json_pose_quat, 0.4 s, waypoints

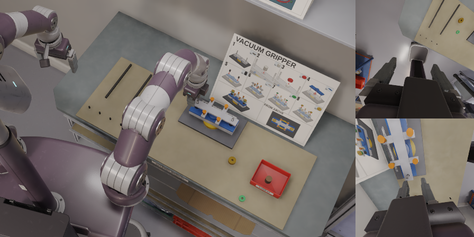R 515 -294 148, 0 0 -100, -96 27 0, 34. L 397 143 370, 0 0 -100, 0 -100 0, 94. Base. Camera -349 -407 1627, 46 9 -88, 25 -97 3
{"right": {"position": [0.515, -0.294, 0.148], "rotation": [0.002, 0.606, -0.796, 0.002], "gripper": 0.034}, "left": {"position": [0.397, 0.143, 0.370], "rotation": [0.002, 1.000, 0.000, 0.002], "gripper": 0.094}, "base": [0.000, 0.000, 0.000]}

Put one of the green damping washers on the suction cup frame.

{"right": {"position": [0.516, -0.199, 0.141], "rotation": [0.002, 0.612, -0.791, 0.000]}, "left": {"position": [0.396, 0.143, 0.370], "rotation": [0.000, 1.000, 0.000, -0.001]}}
